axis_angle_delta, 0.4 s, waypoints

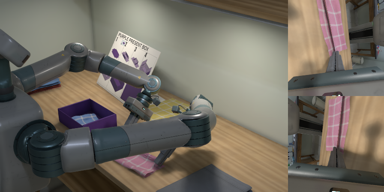R 538 -143 824, -71 11 -69, 70 0 -72, 2. L 527 84 823, -71 -10 -69, -70 0 72, 2. Base. Camera -379 -1306 1754, 54 73 -41, 80 -60 -3

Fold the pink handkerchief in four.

right position: -0.2 -0.1 0.2; rotation: -0.87 -0.42 0.25 0.2; gripper: 1.8
left position: -0.1 0.0 0.2; rotation: 0.73 -0.42 -0.54 0.2; gripper: 1.8
base: 0.0 0.0 0.0
